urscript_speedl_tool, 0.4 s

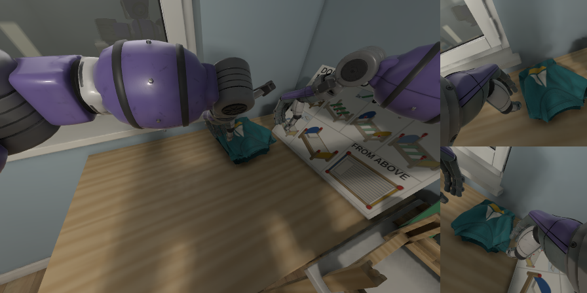R 210 275 415, -11 99 -5, -46 0 89, 23, tips 15 28 125, 21 66 126, 4 66 125, -12 67 121. L 17 278 360, 20 97 12, 52 0 -86, 23, tips 15 -28 124, 21 -65 125, 4 -66 126, -12 -66 121. Base. Head -12 42. Camera 1186, 0 67 74, 100 0 0

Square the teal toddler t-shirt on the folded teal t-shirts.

speedl(in_tool([0.036, 0.122, 0.004, 0.04, 0.16, -0.20]), a=5) # right
rq_move(194) # right
set_thumb([0.000, 0.000, 0.000]) # right
set_index([0.000, 0.000, 0.000]) # right
set_middle([0.000, 0.000, 0.000]) # right
set_ring([0.000, 0.000, 0.000]) # right
speedl(in_tool([0.066, -0.076, 0.015, -0.04, 0.01, 0.17]), a=5) # left
rq_move(194) # left
set_thumb([0.000, 0.000, 0.000]) # left
set_index([0.000, 0.000, 0.000]) # left
set_middle([0.000, 0.000, 0.000]) # left
set_ring([0.000, 0.000, 0.000]) # left
set_base([0.000, 0.000, 0.000])
set_head([0.00, 0.00])
